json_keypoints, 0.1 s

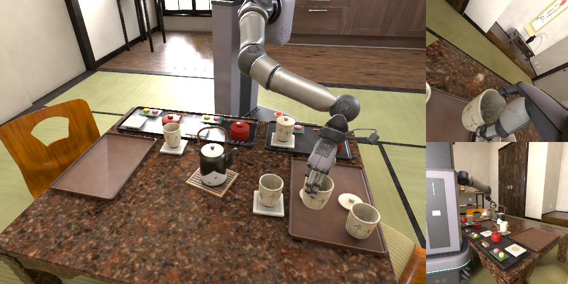R 509 -508 492, 0 0 -100, -3 -100 0, 66, tips 13 2 105, 20 83 106, 5 77 105, -9 35 49. Base. Camera 632 -1063 996, -53 61 -58, 77 64 -3
{"arm": {"points": [509.1, -508.2, 612.4, 510.6, -465.1, 492.5, 508.2, -550.7, 492.3], "thumb": [13.0, 1.6, 104.7], "index": [19.7, 83.1, 106.2], "middle": [5.4, 76.5, 105.3], "ring": [-8.9, 35.2, 49.0]}, "base": [0.0, 0.0, 0.000]}

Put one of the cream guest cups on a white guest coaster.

{"arm": {"points": [481.2, -516.0, 654.3, 480.6, -480.4, 534.4, 482.3, -550.8, 534.2], "thumb": [12.8, 11.0, 105.1], "index": [19.5, 80.6, 106.1], "middle": [5.4, 68.7, 104.2], "ring": [-8.9, 36.0, 47.2]}, "base": [0.0, 0.1, 0.000]}
